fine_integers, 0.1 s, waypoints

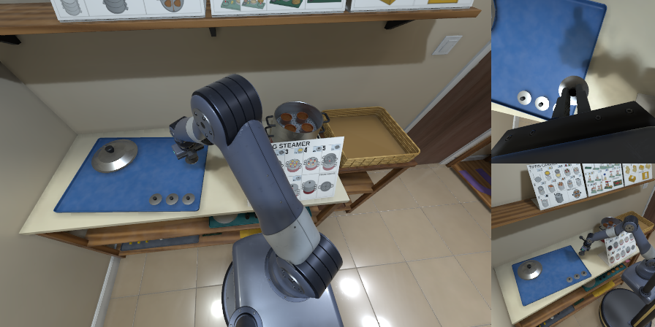R 525 336 959, 26 14 -96, 46 -89 0, 14. Base. Head -6 54. Camera 14 148 1592, 58 -6 -81, -10 -99 0
52539,33640,95891,-29504,-7217,-4402,1429,0,0,0,-1008,9494

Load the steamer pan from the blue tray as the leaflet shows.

54387,28726,97194,-29581,-7126,-4398,16,7,0,0,-866,9494
